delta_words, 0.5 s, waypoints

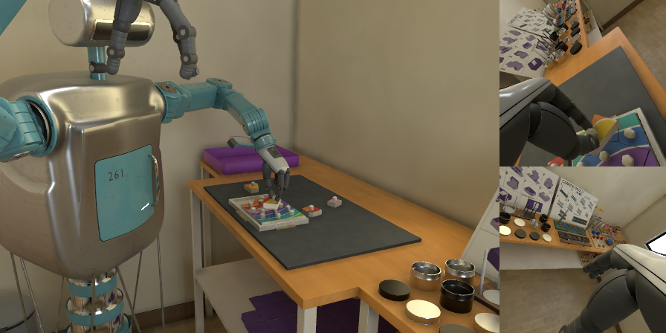R -125 21 558, 0 100 0, 91 0 -41, 96, tips 15 -12 123, 21 106 124, 4 106 125. L 72 402 1171, 0 100 1, -67 -1 74, 3, tips 15 -33 124, 17 -56 126, 6 -45 63. Base. Camera 496, 0 26 97, 100 0 0

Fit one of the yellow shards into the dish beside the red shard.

R right 0 tipaway 0 L left 57 up 1 away 93 cw 34 close 3t501491498i500509497m500500500 B500500500
